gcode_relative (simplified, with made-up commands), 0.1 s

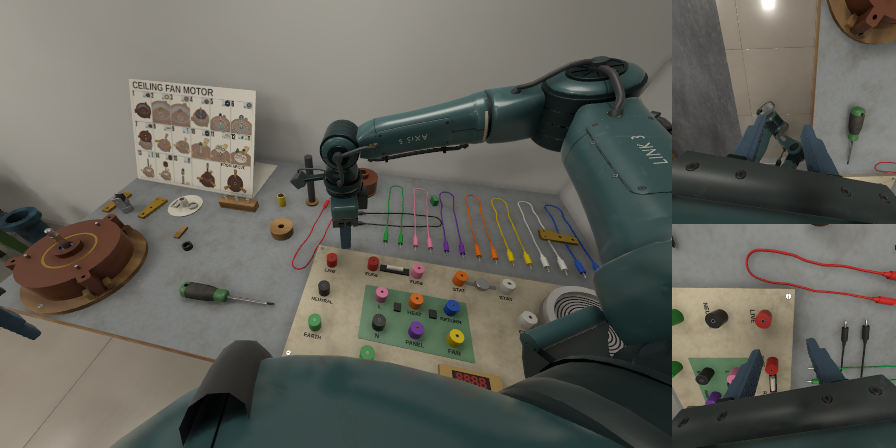R 457 -162 96, -1 -5 -100, 96 -29 1, 57. L 331 328 181, 0 0 -100, 70 -71 1, 46. Base. Head -18 46. Camera 106 -25 506, 66 -22 -72, -32 -95 0

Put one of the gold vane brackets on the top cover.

T1 G91 G1 X-4.5 Y-21.9 Z-2.7 A-0.2 B0.0 C-0.7 S57.3
